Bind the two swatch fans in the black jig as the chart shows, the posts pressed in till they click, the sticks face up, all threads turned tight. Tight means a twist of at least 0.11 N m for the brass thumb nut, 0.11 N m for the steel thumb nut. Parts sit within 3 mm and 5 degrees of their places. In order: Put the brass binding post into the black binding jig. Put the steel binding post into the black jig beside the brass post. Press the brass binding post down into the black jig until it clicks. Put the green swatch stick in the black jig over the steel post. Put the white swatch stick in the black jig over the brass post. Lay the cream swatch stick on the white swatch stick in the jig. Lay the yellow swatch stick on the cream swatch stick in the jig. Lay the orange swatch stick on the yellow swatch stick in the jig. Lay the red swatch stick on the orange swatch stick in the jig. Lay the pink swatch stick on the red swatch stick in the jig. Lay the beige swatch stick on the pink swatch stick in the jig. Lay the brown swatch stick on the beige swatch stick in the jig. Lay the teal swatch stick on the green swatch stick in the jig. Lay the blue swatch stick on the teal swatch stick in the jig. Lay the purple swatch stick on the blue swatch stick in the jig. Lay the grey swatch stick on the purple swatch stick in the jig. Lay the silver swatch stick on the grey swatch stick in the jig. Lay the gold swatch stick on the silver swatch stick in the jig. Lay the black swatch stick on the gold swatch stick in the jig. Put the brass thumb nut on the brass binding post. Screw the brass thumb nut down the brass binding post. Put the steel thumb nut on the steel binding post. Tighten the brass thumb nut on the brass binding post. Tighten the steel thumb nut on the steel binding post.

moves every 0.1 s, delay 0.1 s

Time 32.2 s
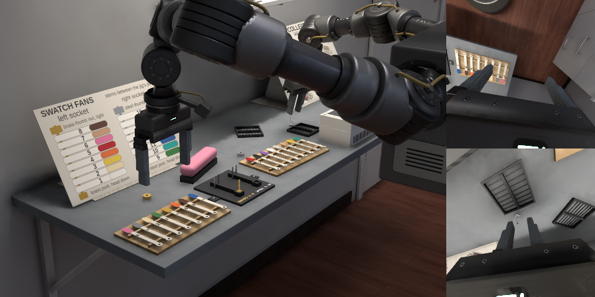C522 R557674759484597519423500437028e612588704 L472629536500600500442500419110e496546482

R501502504
hold
hold
R500500500
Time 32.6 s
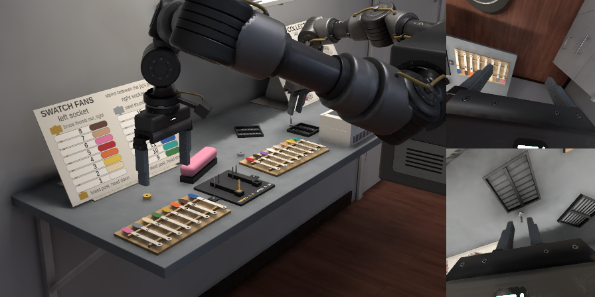C522 R558674760484597520423500437028e611589704 L472629536500600500442500419110e496546482

hold
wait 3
R498506502
R495512504
R494517505e481516490
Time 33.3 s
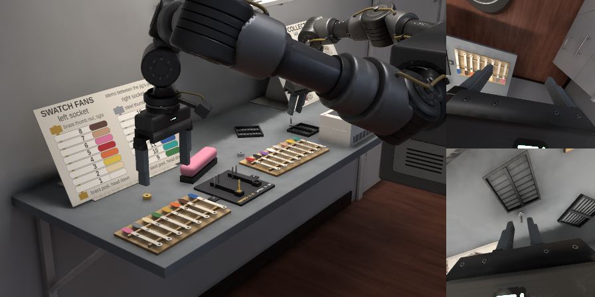C522 R557675761484597520422500437028e608592702 L472629536500600500442500419110e496546482

R495518506
R496516505
R497514503
hold
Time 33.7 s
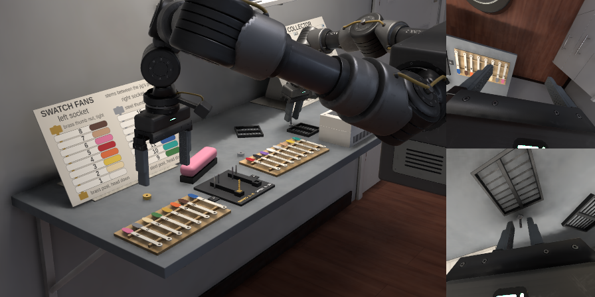C522 R555681762484597519423500437028e603597699 L472629536500600500442500419110e496547482

R500503501
hold
R500500501501500500494
R500500500
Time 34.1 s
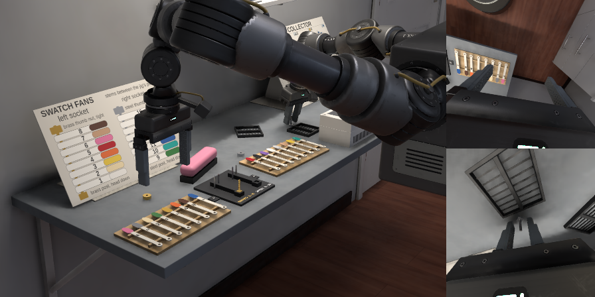C522 R555683763484597520422500437028e601600697 L472629536500600500442500419110e496547482

hold
R500500500500500500494
hold
R500500500500500500494
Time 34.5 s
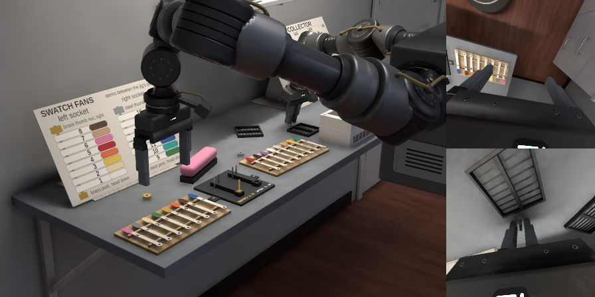C522 R555683763484597520423501437015e601600697 L472629536500600500442500419110e496547482

hold
R501500500500500500497
hold
R500499500500500500497
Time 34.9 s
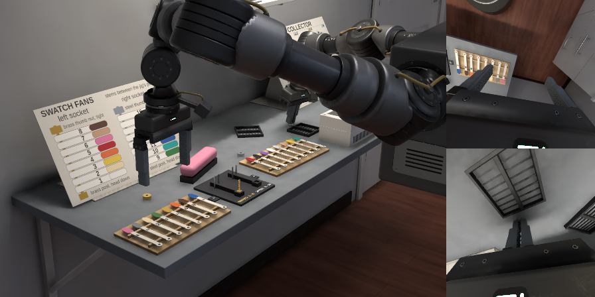C522 R555683763484597520423501437004e601600697 L472629536500600500442500419110e496547482

hold
hold
R500499499500500500504 L501500501500500500494
R501493498 L504503507500501500500
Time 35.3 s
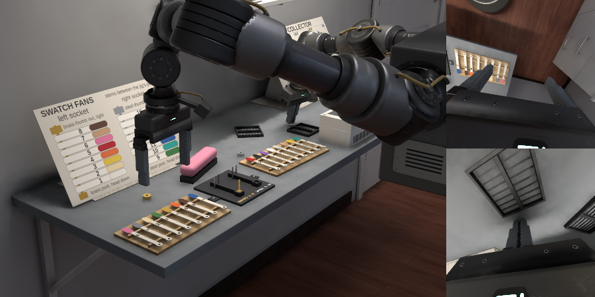C522 R555683763484597520423501437003e601600697 L472629536500600500442500419110e496547482

R503485494 L508507516500503500500
R502476481499496500500 L514514531500505500494
R499471466499490500500 L519519542500506500500
R495472453499485500500e543472520 L522523550500508500494e488501546
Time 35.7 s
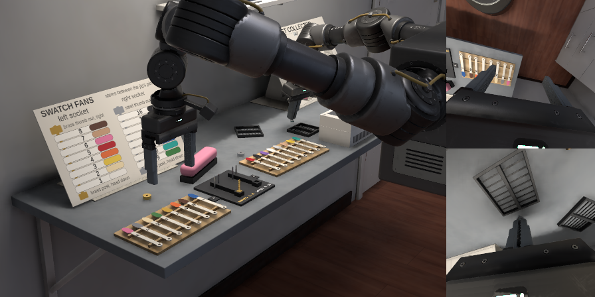C522 R555675756483597520426501433003e612589704 L476634547500600500437500422098e493547490

R493477446499482500500e536479514 L523524552500508500500e489504550
R492484443499481500500 L523524552501508500494e488513550
R492489443499481500500 L523524552501508500500e490518550
R491493443499481500500 L523524551501508500494e494516552
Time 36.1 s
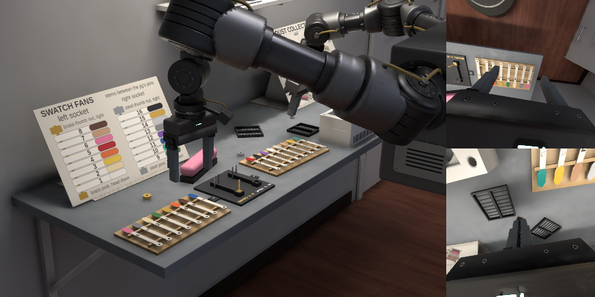C522 R553668738479596516442500419003e622583708 L484642564500600499430500428086e489549506

R492497442499480499500 L523524552501508500500e498515555
R492498440499480499500 L524523553500508500494e502513557
R492500439499480499500 L524524553500508500500e505514557
R492500440499480500500 L523524552501508500494e509516556
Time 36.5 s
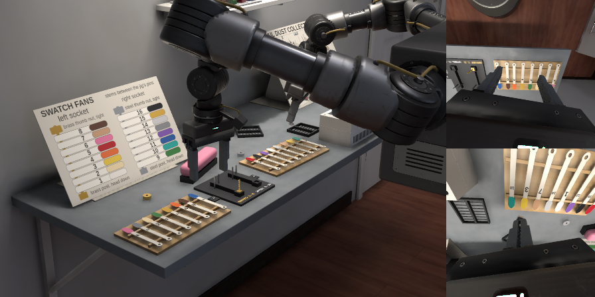C522 R549666713475597509468501405003e624580709 L494653587500600499422499437074e489556533

R492500442499479500500 L523524551501508500500e512517554
R493499448499481500500 L523524551501508500494e516518554
R494499454500483499500 L523523552501508500500
R496499464500488499500 L523523551501508500494
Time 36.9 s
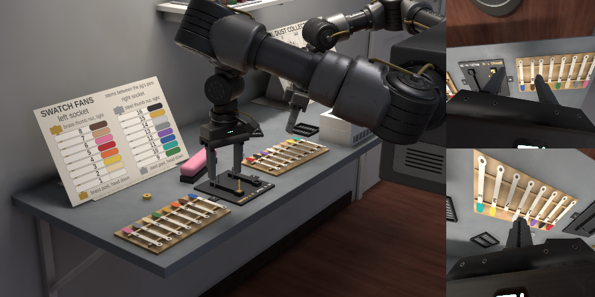C522 R547666692474597502493501400003e620579707 L503662608500600500416500446062e494563554

R497499473499493500500 L522522548500508500500
R498499485499497500500 L517518538500506500494
L512512526501504501500
L505505513501502501494
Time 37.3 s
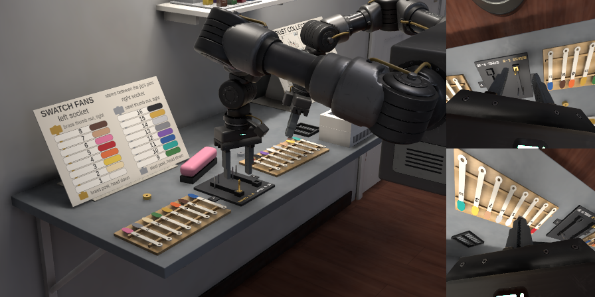C522 R546666685474597500500500400003e617579706 L509669623500600499411500454050e502570569

hold
L499500500500500500494
hold
L500500500500500500494
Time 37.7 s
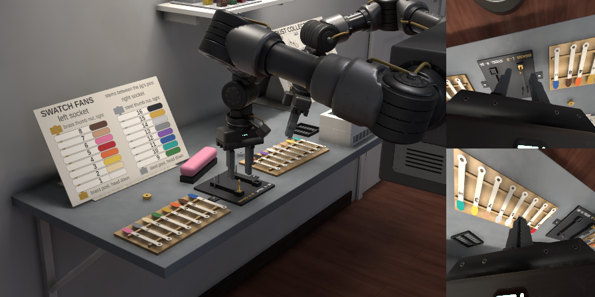C522 R546666685474597500500500400003e617579706 L510670625500600500411500454038e503571571

hold
L500499500500500500496
hold
hold
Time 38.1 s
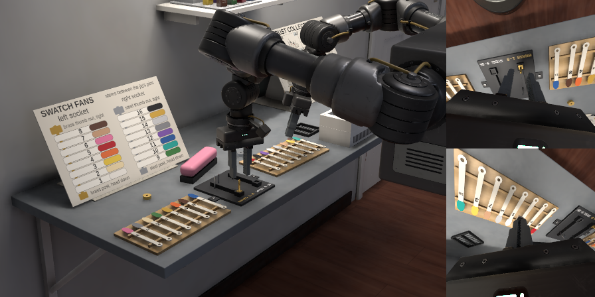C522 R546666685474597500499500400003e618579706 L510670625500600500411500454028e503571571

hold
L499506501
L498513503
L497519504
L498520503e502512505
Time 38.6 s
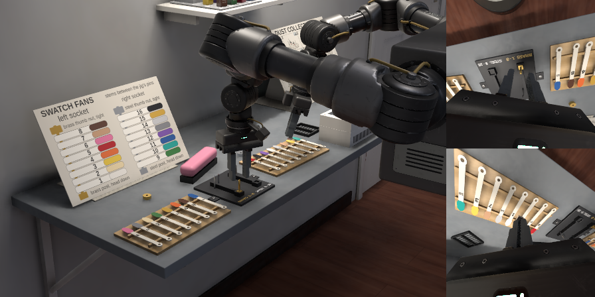C522 R546666685474597500499500400003e618579706 L509673625500600500411500454028e503573571

L499517502e502509504
L500513501
L500508500
hold
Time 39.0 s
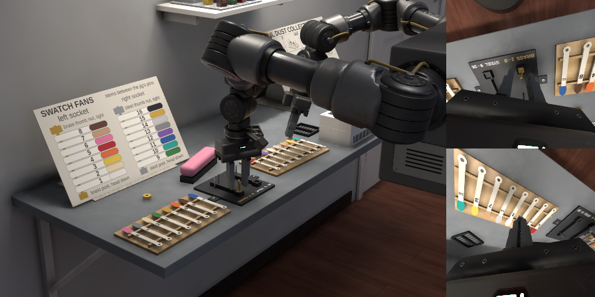C522 R546666685474597500499500400003e618579706 L509679626500600500411500454028e504578574

R500500500
L500499500501500500494
hold
hold
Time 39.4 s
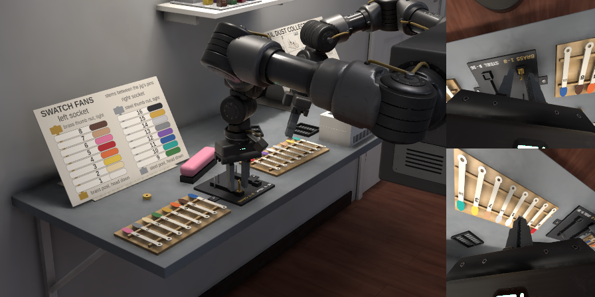C522 R546666685474597500499500400003e618579706 L509680626500600500411500454023e504578573

L500500500500500500494
hold
L501500500500500500494
hold
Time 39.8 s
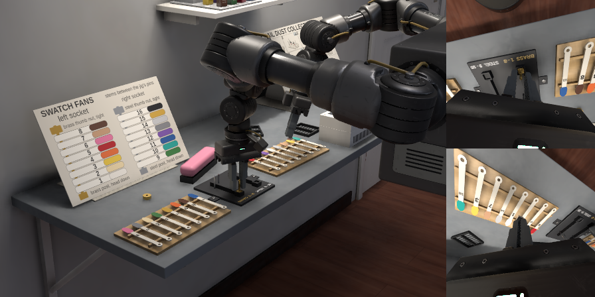C522 R546666685474597500499500400003e618579706 L509680626500600500411500454011e503578573

L500500499500500500497
hold
L500500500500500500497
L500500500
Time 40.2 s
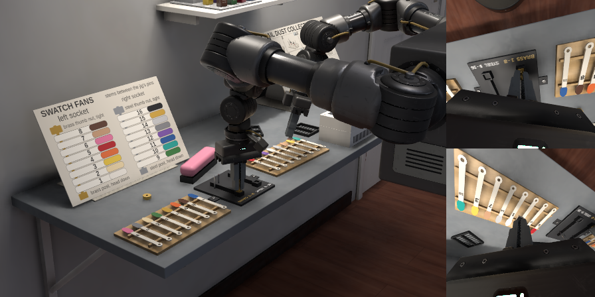C522 R546666685474597500499500400003e618579706 L509680626500600500411500454004e503578573

hold
L500500500500500500504
L500501500
hold
L500503500
L500505500
L500507500
L500509499
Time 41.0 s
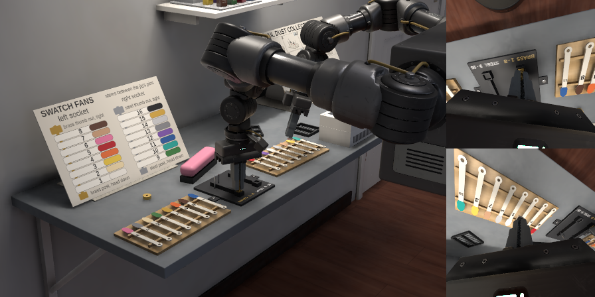C522 R546666685474597500499500400003e618579706 L509680626500600500411500454004e504578573

L500510499
L500510499500500500504
L500510499e498513499
Le497514498
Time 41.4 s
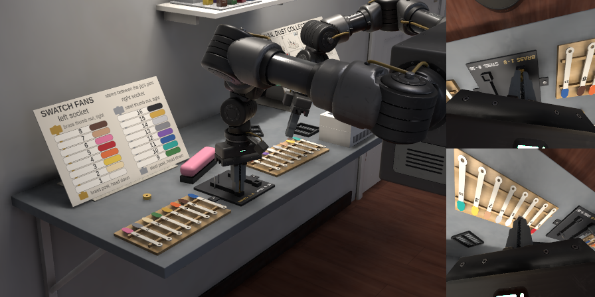C522 R546666685474597500499500400003e618579706 L509681626500600500411500454004e504579573

L500511499
hold
hold
hold
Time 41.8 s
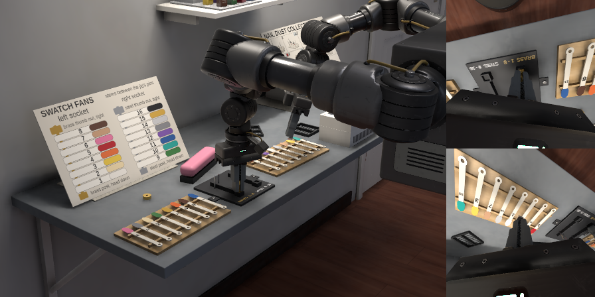C522 R546666685474597500500500400003e617579706 L509681626500600500411500454004e503581573

L500506499
L500503499
L500501499
L500500499
hold
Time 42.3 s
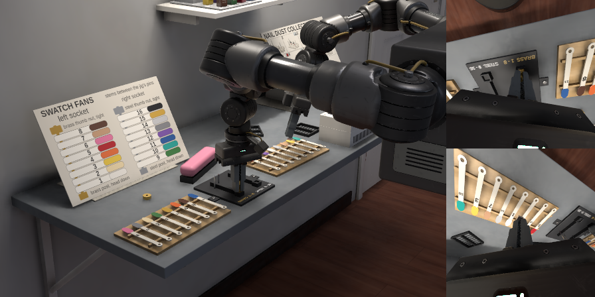C522 R546666685474597500499500400003e618579706 L509681626500600500411500454004e503581573

R500500498 L500500499500500500517
R496501493
R491503484 L500499499
R482506471 L500493499
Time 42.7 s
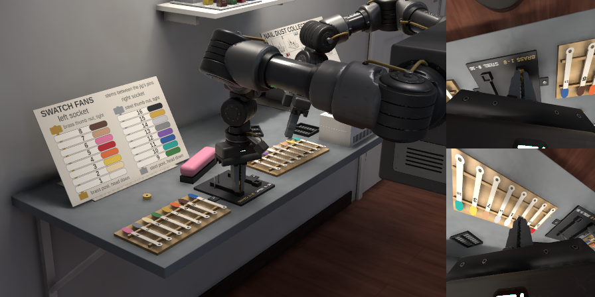C522 R545666683474597500499500400003e615580705 L509681626500600500411500454019e503581572

R475509459 L499485500
R471511451e457506478 L499478500
R470511450e454506473 L499475500
R471511450e456507471 L499478498
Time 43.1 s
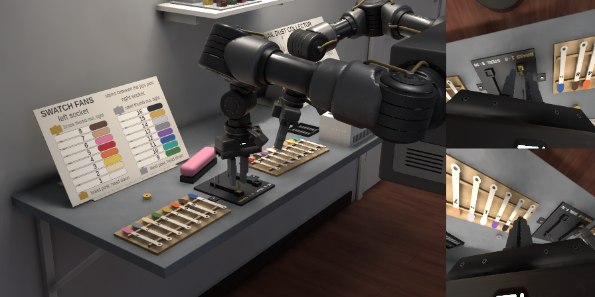C522 R534671665475597500500500400003e600582697 L509674626500600500411500454021e502576571

R470510450e455509467 L495483494500499500500
R471511451e459511466 L485493482499496500500
R472510453500501501500e462510465 L473499471500492500500
R479510463 L466506462500489500500
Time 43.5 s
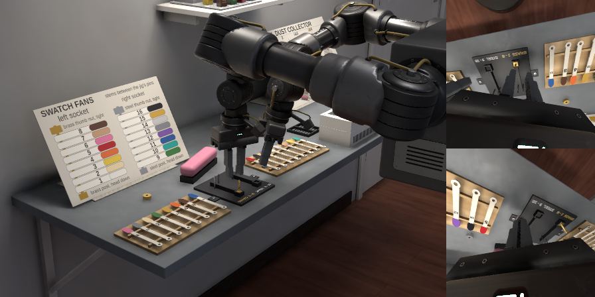C522 R525674648475597500499500400003e587584687 L505669622500600500413500451021e500572568

R485505475 L464505460500487500500
R493502488 L464505459500487500500e479501462
R498501496 L465506460500488500500
L464506460500488500500
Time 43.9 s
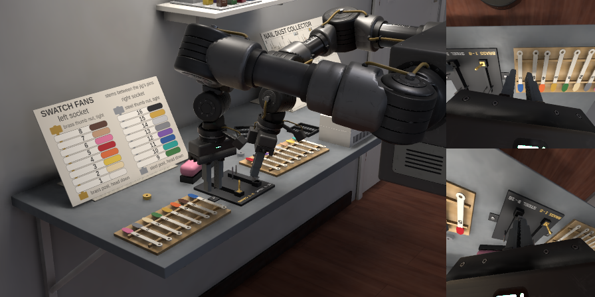C522 R519676639474597500498500400003e579588679 L491671606500600501422500437021e491574553

L464508459500488499500
L464509460500488500500
L467510463500489500500e490505468
L475508472499492500500
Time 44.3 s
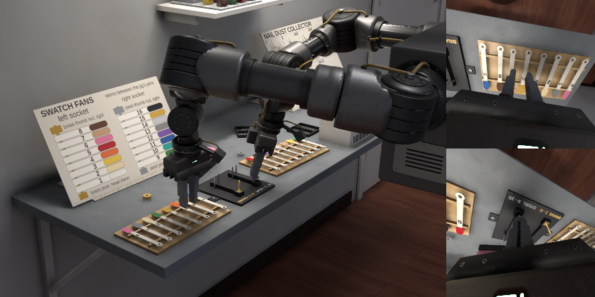C522 R519676639474597500499500400003e579588678 L476675589500600501434501424021e484576535

L483505482499494500500
L492502491
hold
hold
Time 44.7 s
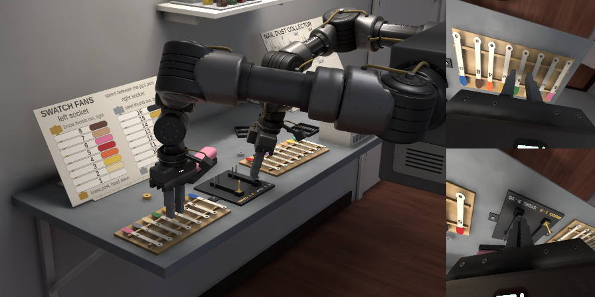C522 R519676639474597500499500400003e579588678 L472677584500600500439500421021e483577532

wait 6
R502500500500499500500
R503501500
R503502501
hold
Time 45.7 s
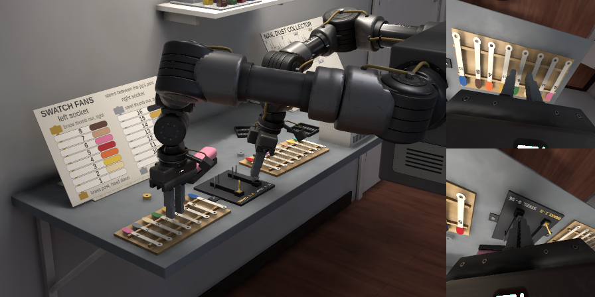C522 R520676639474597500499500400003e579588679 L472677584500600500438500421021e484577532

R501502500
R500502499
R500502500
R500502500
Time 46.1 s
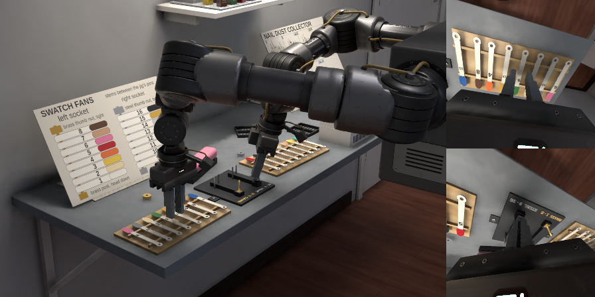C522 R520677640474597500499500400003e579588679 L472677584500600500438500421021e483577532

R501502500
R500503500
R500503500
R500503500
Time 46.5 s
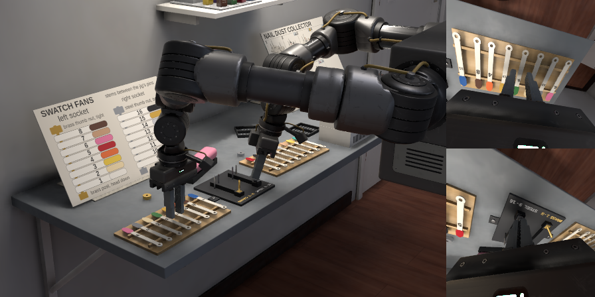C522 R520678640474597500499500400003e579589679 L472676584500600500438500421021e483577532

R500503500
R500504500
R500505500
R500508500
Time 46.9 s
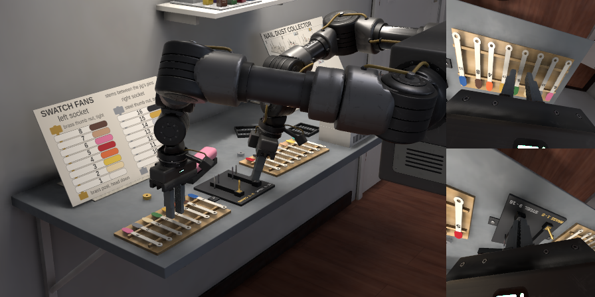C522 R520679640474597500499500400003e579590679 L472676584500600500438500421021e484577532

R500511500
R501513500
R501513500
R501514500
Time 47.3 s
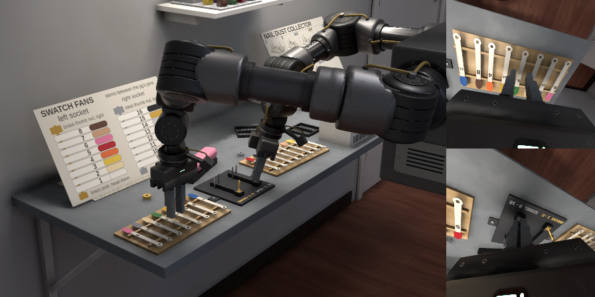C522 R520680640473596500499500400003e579591679 L472676584500600500438500421021e483577532

R500511500500500498504 L499501501
hold
hold
hold
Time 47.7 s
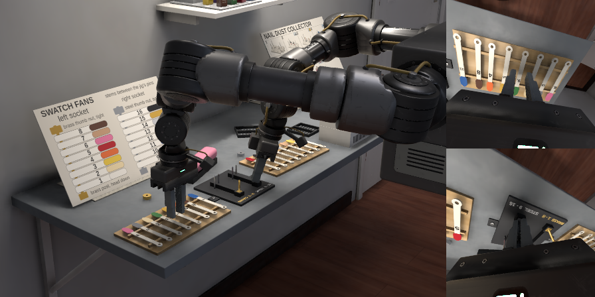C522 R520680640474596500499500400004e579591679 L472676584500600500438500421021e483577532

hold
hold
R500507500500499499490 L498504501
R500502500 L497508501500501500500
R500500500 L497512501
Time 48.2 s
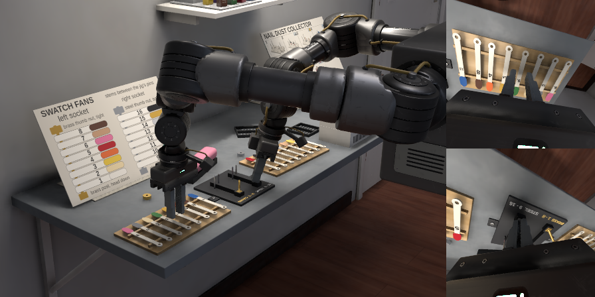C522 R520680640474597500500500400004e579591679 L472678584500600500438500421021e483578532

R500499500 L498512501
L500510501
L500508501
L500505500
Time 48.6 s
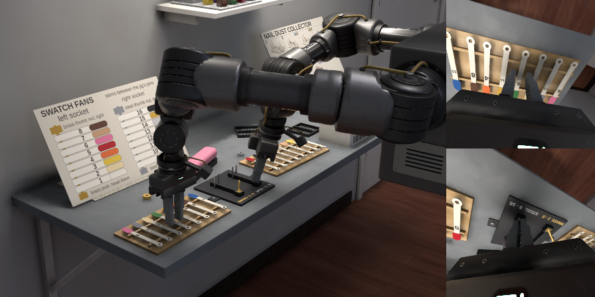C522 R520680640474597500500500400004e579591679 L471681584500600500438500422021e483580533

hold
hold
R500499500500500500517 L501500500501500500479
hold
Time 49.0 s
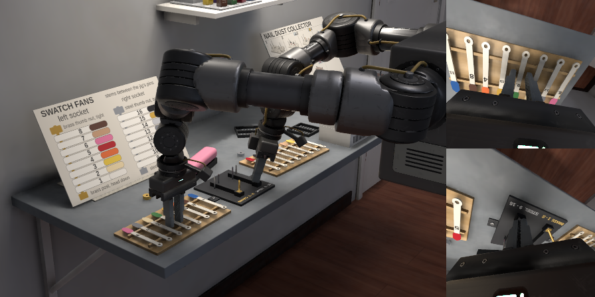C522 R520680640474597500500500400003e579591679 L471682584500600500438500422021e483581533

hold
L500500500
R501500500 L500499500
R501494500 L500491500
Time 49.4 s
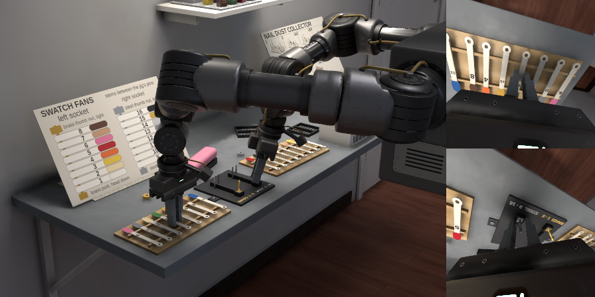C522 R520680640474597500500500400021e579591679 L471682584500600501438501422010e483581532

R500486500 L502482502
R500478500e500482500 L509472512e500491498
R501476500 L517470524e507480519
R502478502500501500500 L526478538499501500500e512480535
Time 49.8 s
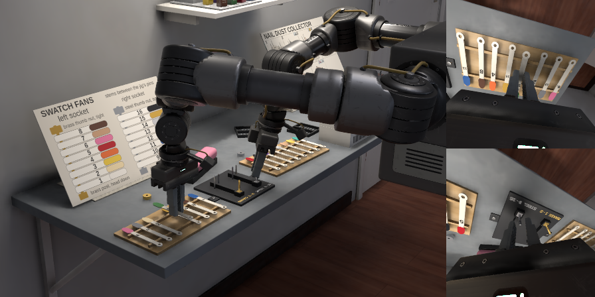C522 R520673639474597500500500400021e579585679 L474673588500600501438501422010e484577533

R503483506500502499500 L532489547
R509492517499505498500 L536499551
R514500527499509497500 L535501551
R518504532498513496500 L535501551
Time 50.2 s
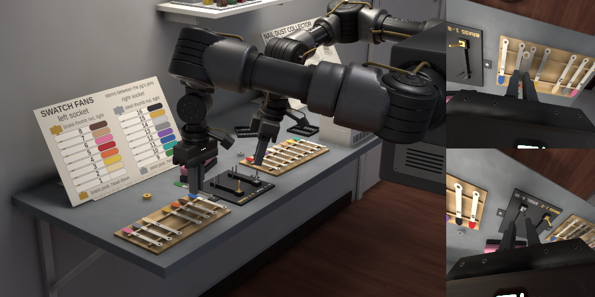C522 R523669645476597501493499400021e583582683 L487671607500600500437500422010e490575552

R519504532498516494500 L535499550e526503547
R520504534498517494500 L536499551e529503546
R521505536498518494500 L535500550e533503546
R522506539498518494500 L534502549
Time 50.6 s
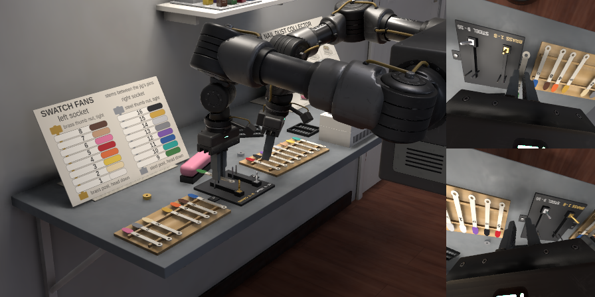C522 R529670657483599502475498403021e587583687 L498671624500600500437500422010e498576566

R522505540497518493500 L532501548
R523507540497518493500 L526501538
R522507539498517494500e517502512 L518501525
R522508538498517494500e516498511 L509501512
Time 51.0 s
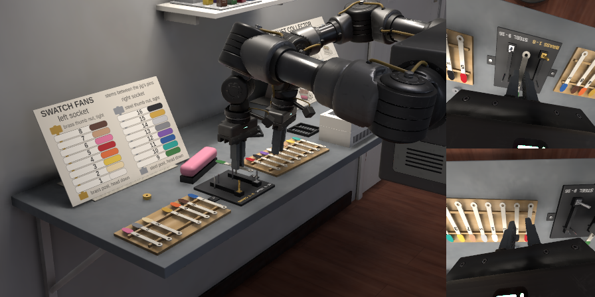C522 R538673672492600501452498413021e595585694 L510671641500600500437500422010e512579583

R520507535498516494500e513494509 L503500504501500500500
R516507528499513495500e508496505
R510505519499508497500e505498503
R505503509500504499500
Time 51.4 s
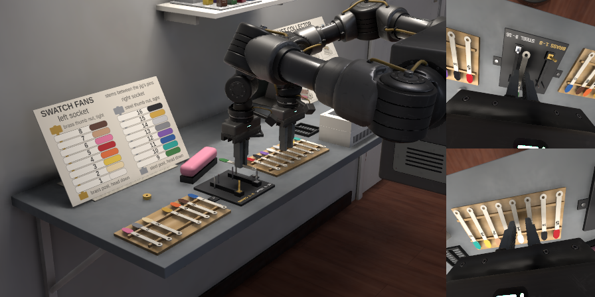C522 R545676686500600500435500424021e600584698 L511672643500600501437500422010e515580585

hold
L500500499
hold
hold
